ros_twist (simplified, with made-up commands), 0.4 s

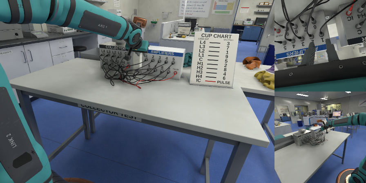R 704 -138 160, 81 -4 -58, 5 100 0, 27. Camera -182 -386 364, 86 26 -43, 30 -95 3

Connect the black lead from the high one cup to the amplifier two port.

twist: {linear: {x: -0.173, y: 0.106, z: 0.007}, angular: {x: 0.00, y: 0.00, z: 0.00}}
gripper: {position: 0.027}
